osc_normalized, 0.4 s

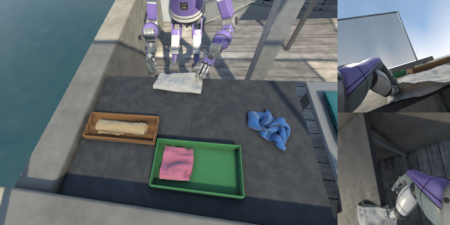R 477 -159 818, 82 51 -26, 2 -47 -88, 52, tips 15 13 124, 21 80 125, 4 81 125, -12 81 121. L 541 135 832, 67 -42 -61, -67 1 -74, 0, tips 13 -41 124, 22 -48 125, 3 -47 126, -13 -47 122. Base. Camera 1306 151 1647, -51 -17 -85, -15 98 -11

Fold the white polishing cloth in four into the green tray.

[-0.008, 0.029, -0.038, 0.372, 0.199, -0.054, -0.12, -0.001, -0.007, 0.000, 0.000, 0.009, 0.000, 0.000, 0.000, 0.000, 0.000, 0.007, 0.000, 0.000, 0.000, 0.000, 0.000, 0.000, 0.000, 1.00, 0.000, 0.000, 0.000, 0.000, 0.000, 0.000, 0.000, 0.000, 0.000, 0.000, 0.000, 0.000, 0.000, 0.000, 0.000]
